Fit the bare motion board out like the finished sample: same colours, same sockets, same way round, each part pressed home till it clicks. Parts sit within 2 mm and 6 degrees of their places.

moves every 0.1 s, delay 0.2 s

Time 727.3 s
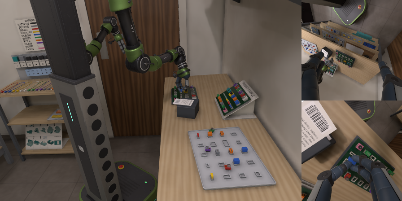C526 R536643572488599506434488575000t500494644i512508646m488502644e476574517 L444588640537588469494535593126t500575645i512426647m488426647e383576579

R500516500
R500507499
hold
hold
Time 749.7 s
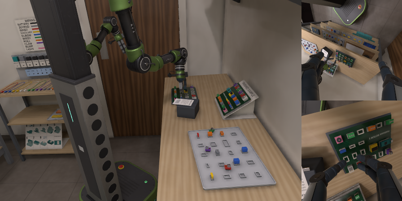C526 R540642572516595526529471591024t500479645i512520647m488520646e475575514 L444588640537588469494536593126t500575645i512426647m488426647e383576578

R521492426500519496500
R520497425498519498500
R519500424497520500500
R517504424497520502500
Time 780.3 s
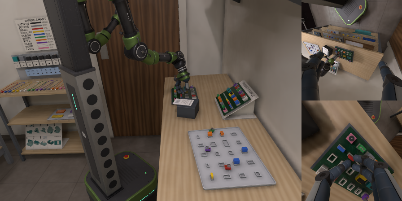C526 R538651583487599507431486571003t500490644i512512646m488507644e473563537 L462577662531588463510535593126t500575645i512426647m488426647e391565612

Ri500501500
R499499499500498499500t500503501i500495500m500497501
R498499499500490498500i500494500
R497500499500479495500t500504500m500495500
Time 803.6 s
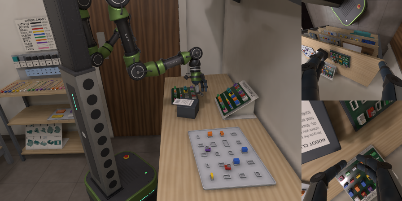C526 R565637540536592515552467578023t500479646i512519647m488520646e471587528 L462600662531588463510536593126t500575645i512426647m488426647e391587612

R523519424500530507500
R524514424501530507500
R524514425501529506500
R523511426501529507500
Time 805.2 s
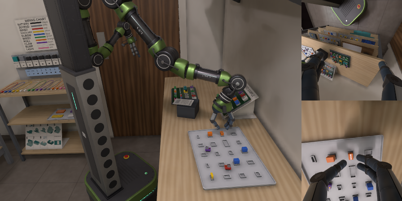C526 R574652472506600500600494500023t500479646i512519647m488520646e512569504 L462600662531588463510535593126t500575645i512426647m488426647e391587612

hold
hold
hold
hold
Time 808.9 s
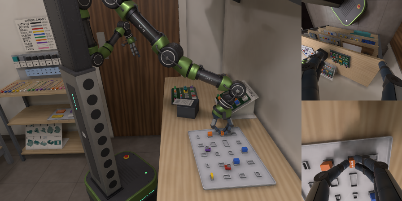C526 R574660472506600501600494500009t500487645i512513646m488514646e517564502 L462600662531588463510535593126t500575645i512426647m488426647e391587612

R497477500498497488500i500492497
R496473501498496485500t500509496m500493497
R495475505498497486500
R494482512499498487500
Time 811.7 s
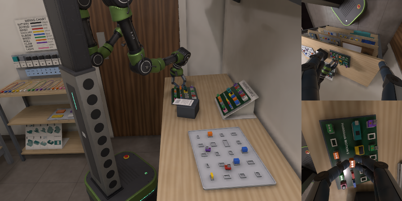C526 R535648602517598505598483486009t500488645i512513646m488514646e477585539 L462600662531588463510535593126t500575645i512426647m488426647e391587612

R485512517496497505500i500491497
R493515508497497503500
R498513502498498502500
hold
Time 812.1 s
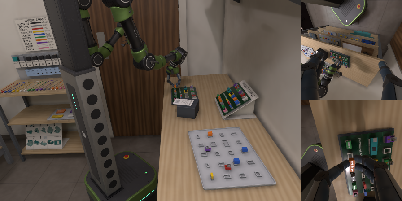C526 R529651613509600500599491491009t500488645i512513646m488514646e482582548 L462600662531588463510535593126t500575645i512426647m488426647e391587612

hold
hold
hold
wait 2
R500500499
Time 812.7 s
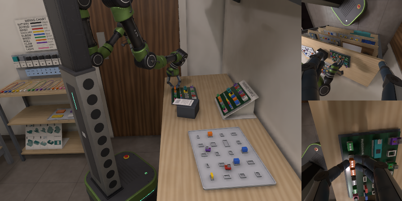C526 R528653614508600500599492492009t500488645i512513646m488514646e483581550 L462600662531588463510535593126t500575645i512426647m488426647e391587612

hold
hold
R500499499
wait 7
Rt500508497i500490496
hold
hold
R499500499499497499500
R499502500498495497500
R499503500
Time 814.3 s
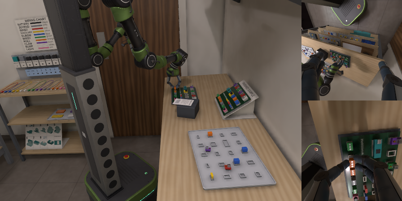C526 R529653614508600500599492492009t500487645i512513646m488513646e483581550 L462600662531588463510535593126t500575645i512426647m488426647e391587612

R499505500
R499506499500499499500
R499507499
R500507499
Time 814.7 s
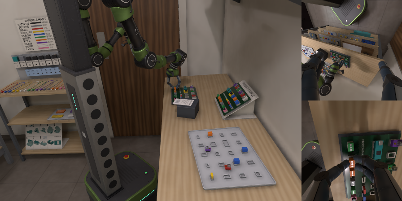C526 R529654614510599498599490497009t500487645i512513646m488513646e483581551 L462600662531588463510535593126t500575645i512426647m488426647e391587612

R500508499
R500508499
R499508499
R500508499
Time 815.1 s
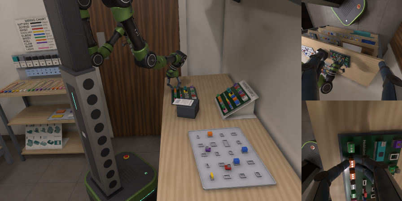C526 R529657614511599498599489497008t500487645i512513646m488513646e484581552 L462600662531588463510535593126t500575645i512426647m488426647e391587612

R500507499
R500503498
R500499498
R500498498
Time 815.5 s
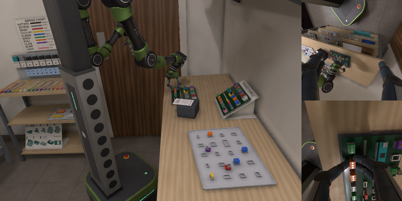C526 R528658614511599498599489497007t500488644i512511645m488514646e484580552 L462600662531588463510535593126t500575645i512426647m488426647e391587612

hold
hold
hold
Rt500504499i500496499m500496499
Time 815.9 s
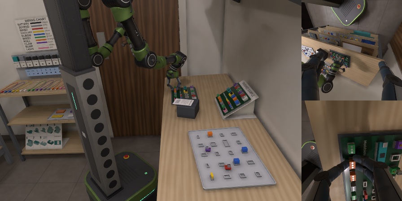C526 R528658614511599498599489497008t500488644i512511645m488514646e484581552 L462600663531588463510536593126t500575645i512426647m488426647e391587612

R500498498t500499500i500499500m500499500
R500497498t500498500i500501500m500501500
R500495498t500497500i500503500m500503500
R500486498501501500500
R500478497502502499500m500502500
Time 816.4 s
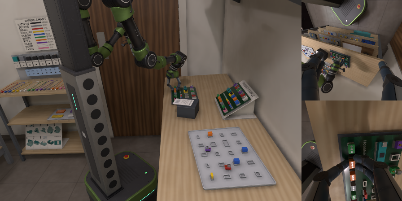C526 R529657614511599498599489497011t500485645i512513646m488515646e484581552 L462600662531588463510536593126t500575645i512426647m488426647e391587612

R502476493503504499500i500500499m500499500
R505480486502508498500t500499500i500501500m500499500
R512489472501516499500t500498500i500502500m500500501
R519493457500523500500
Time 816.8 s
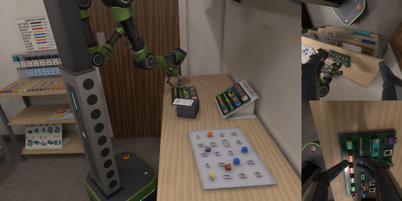C526 R529651612512599500599488494014t500484645i512514646m488516646e482582549 L462600662531588463510535593126t500575645i512426647m488426647e391587612

R526491440500532501500t500498501i500502501
R531482429501537501500m500501500
R532471422502542500500
R532464419502544499500i500501500
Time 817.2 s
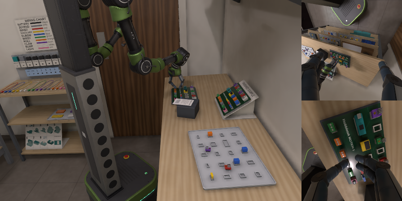C526 R533647596511599497593488465018t500482645i512516646m488517647e477585539 L462600662531588463510536593126t500575645i512426647m488426647e391587612

R531465419501544499500
R530470419500544500500
R529481420499542501500
R529490419498541502500
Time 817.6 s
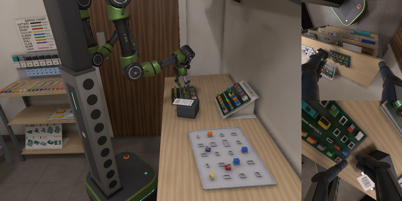C526 R539636567509599494563489423019t500481646i512517647m488517647e465587528 L462600662531588463510535593126t500575645i512426647m488426647e391587612

R528496419498541503500
R527499419498541503500
R526502419499542502500
R525506419499542501500
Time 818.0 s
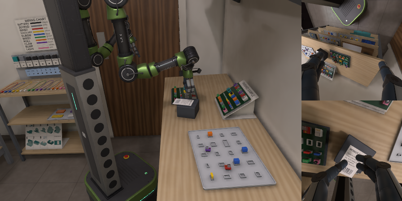C526 R543632537502600491518491402019t500481646i512518647m488518647e460587525 L462600662531588463510536593126t500575645i512426647m488426647e391587612

R523516418499543500500
R522525418498543499500
R521534418498543499500
R520538418498543499500
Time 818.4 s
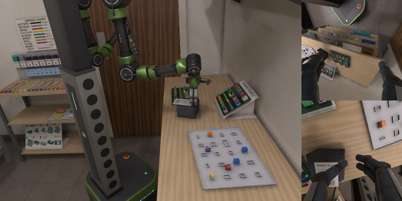C526 R547635508495600493468491406019t500481646i512518647m488518647e462587525 L462600662531588463510535593126t500575645i512426647m488426647e391587612

R519534418498543499500
R518526418498543499500
R517514418498543499500
R516506418499543500500
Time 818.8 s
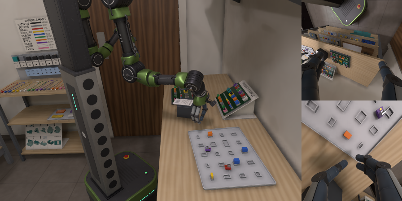C526 R548648479492600495425491434019t500481646i512518647m488518647e468587520 L462600662531588463510535593126t500575645i512426647m488426647e391587612

R514501418499543500500
R513500418498543499500
R512500418498543499500
R511499418498542500500
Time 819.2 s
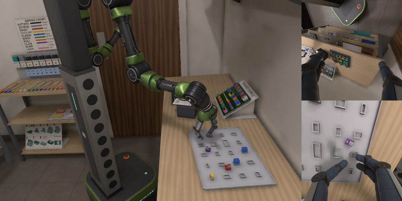C526 R548650451490599501402490480019t500481646i512518647m488518647e476585510 L462600662531588463510535593126t500575645i512426647m488426647e391587612

R510499420498541500500
R508498424498539500500
R506499436498534500500
R505499450498527500500
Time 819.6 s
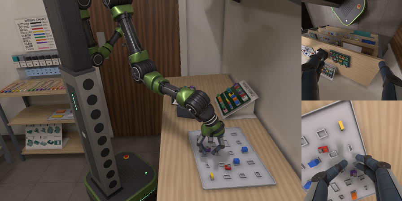C526 R547651423490599505405489530019t500481646i512518647m488518647e483580495 L462600662531588463510535593126t500575645i512426647m488426647e391587612

R503502468498517500500
R501503482498510500500
R500503492
hold
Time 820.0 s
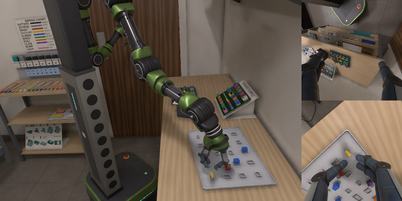C526 R545651406492599507419489558019t500481646i512518647m488518647e489572483 L462600662531588463510535593126t500575645i512426647m488426647e391587612

hold
hold
hold
hold
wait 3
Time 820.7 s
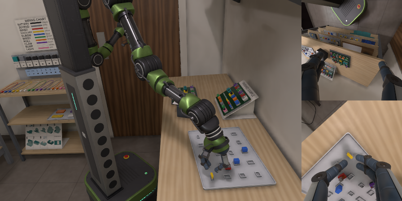C526 R545652405492599506420490560019t500481646i512518647m488518647e490571481 L462600662531588463510535593126t500575645i512426647m488426647e391587612

R498499501
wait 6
R500506500500500499500t500502500i500499500m500498500
R501513500t500506498i500496499m500496499
R501518500t500502500i500499500m500498500
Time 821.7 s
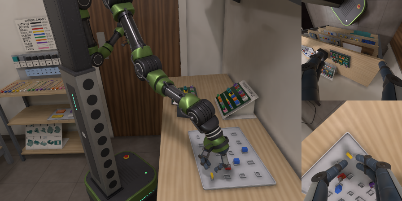C526 R545652405492599506420490560019t500481646i512518647m488518647e489571482 L462600662531588463510535593126t500575645i512426647m488426647e391587612

R500518500t500505498i500496499m500496499
R499514500t500499500i500499500m500499500
R499508500t500503499i500498499m500497499
R499504500t500498501i500500501m500501500
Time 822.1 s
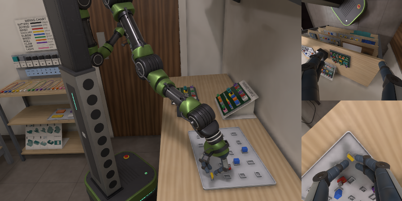C526 R546657405492600506420490560013t500485645i512516646m488515646e491570480 L462600662531588463510535593126t500575645i512426647m488426647e391587612

Rt500502500i500499500m500498500
Rt500505498i500496499m500496499
Rt500499500i500500501m500501500
Rt500497501i500501501
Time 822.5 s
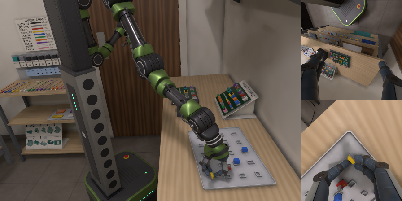C526 R546660405492600506420490560011t500486645i512514646m488514646e492569478 L462600662531588463510535593126t500575645i512426647m488426647e391587612

Rt500496502i500502501m500503501
hold
Rt500503501i500495500m500497501
Rt500505500m500495500
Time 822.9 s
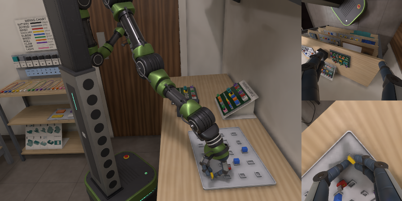C526 R546660405492600506420491560012t500485645i512514647m488514646e492568478 L462600662531588463510535593126t500575645i512426647m488426647e391587612

Rt500505500i500495500m500495500
Rt500506500i500494500m500494500
Rt500505500i500494500m500495500
Rt500501500i500499500m500495500
Rt500505497i500495497m500497498
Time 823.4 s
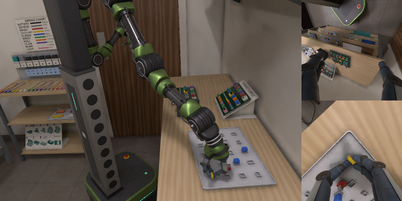C526 R546660405492600506420491560003t500490646i512510647m488509647e492568478 L462600662531588463510535593126t500575645i512426647m488426647e391587612

Rt500509495i500491495m500495497
Rt500513493i500488494m500493495
Rt500511495m500494497
hold
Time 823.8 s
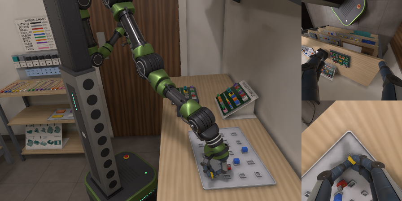C526 R546660405492600506420491560000t500492645i512508647m488504645e492569478 L462600662531588463510535593126t500575645i512426647m488426647e391587612

Rt500509496i500488495
R499496500
R499484500
R499472501
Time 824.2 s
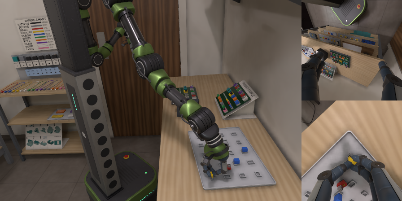C526 R546660405492600506420491560000t500494644i512508647m488502644e492568478 L462600662531588463510535593126t500575645i512426647m488426647e391587612

R499471505501495500500
R500478511501490500500
R503488522500479500500
R505494532500468500500
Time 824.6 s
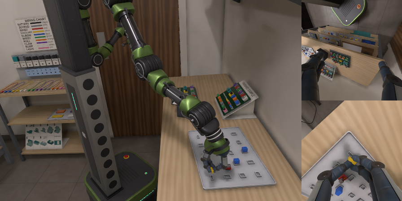C526 R546653405493600505420491559000t500494644i512508647m488502644e490571481 L462600662531588463510535593126t500575645i512426647m488426647e391587612

R506498544500456500500
R507498552500448500500
R506499558500443500500
R505499560500441500500
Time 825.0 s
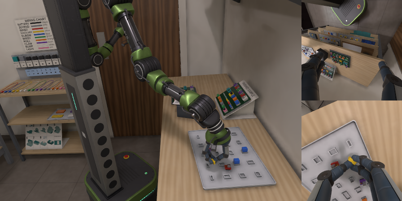C526 R549650415491600502405490529000t500494644i512508647m488502644e488574487 L462600662531588463510535593126t500575645i512426647m488426647e391587612

R503499561500440500500
R501499561500439500500
R500499562501439500500
R498500562500439500500
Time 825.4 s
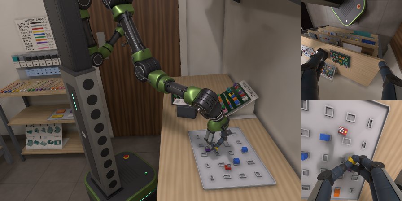C526 R555650434491599494409490461000t500494644i512508647m488502644e488578494 L462600662531588463510535593126t500575645i512426647m488426647e391587612

R495499562499440499500
R493499562498441498500t500508497i500487494
R491499562496442496500
R490499562494443494500
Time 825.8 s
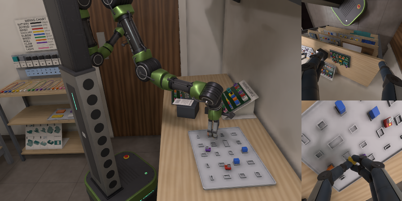C526 R560650455498599488459489410000t500494644i512508647m488502644e488580501 L462600662531588463510535593126t500575645i512426647m488426647e391587612

R488499562492443491500
R486498562491443489500
R484494562490442486500
R483489562489441485500
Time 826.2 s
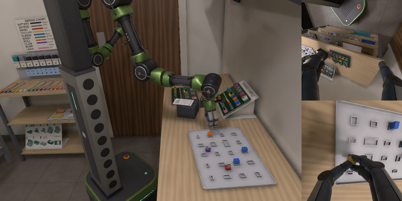C526 R561650477513598484526481405000t500494644i512508647m488502644e483584512 L462600662531588463510535593126t500575645i512426647m488426647e391587612

R481481561488440484500
R481474559487439485500
R480471558486438487500
R480472557486437490500
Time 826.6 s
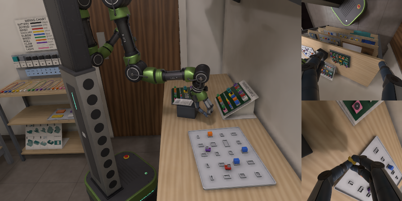C526 R560646499539591487576460448000t500494644i512508647m488502644e469587523 L462600662531588463510535593126t500575645i512426647m488426647e391587612

R479478557485437494500
R479484558485437497500
R477490559484438500500
R476494561484438503500
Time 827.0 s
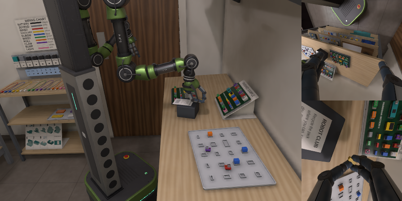C526 R558637521551586505583449521000t500494644i512508647m488502644e458587526 L462600662531588463510535593126t500575645i512426647m488426647e391587612

R474499562483440506500
R473504564483441508500
R470512565484444511500
R469519565485446512500
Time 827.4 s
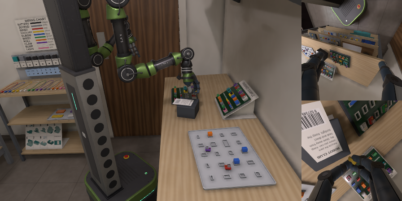C526 R554634544535591522546463581000t500494644i512508647m488502644e459587525 L462600662531588463510535593126t500575645i512426647m488426647e391587612

R468526565486448511500
R467529563487449509500
R467525559490452507500
R469518552493457505500
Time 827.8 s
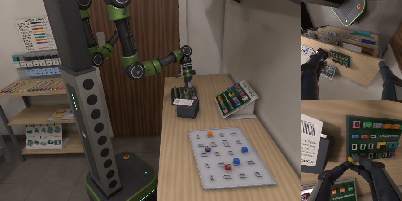C526 R547641568505598519488482598000t500494644i512508647m488502644e468587530 L462600662531588463510535593126t500575645i512426647m488426647e391587612

R476512539497466503500
R483511527499476502500
R490513514501486501500
R495515507i500486493
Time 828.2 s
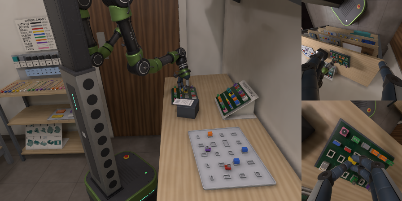C526 R540648589489599507441488580000t500494644i512508647m488502644e474586538 L462600662531588463510535593126t500575645i512426647m488426647e391587612

R498512502501498500500
hold
R500501499
hold
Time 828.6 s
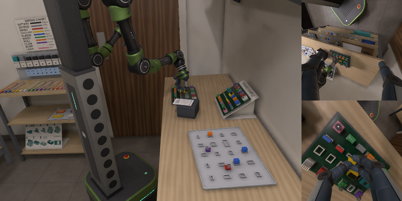C526 R538653593487599506432487572000t500494644i512508646m488502644e474585540 L462600662531588463510535593126t500575645i512426647m488426647e391587612

hold
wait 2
R500499499
hold
hold
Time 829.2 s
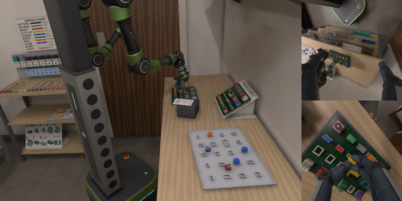C526 R538654593487599506432487572000t500494644i512508646m488502644e474585540 L462600662531588463510535593126t500575645i512426647m488426647e391587612

R500500499
hold
hold
R500499499
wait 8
R499503499501500500500
R499505498
R499507498501500500500
R500506499
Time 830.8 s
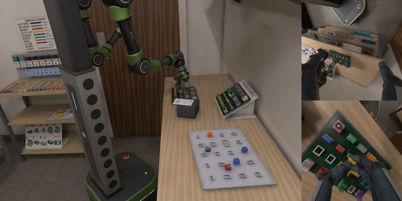C526 R538654593487599507432486572000t500494644i512508646m488502644e474585540 L462600662531588463510535593126t500575645i512426647m488426647e391587612

R500506499
R500506499
R499507499
R499507499
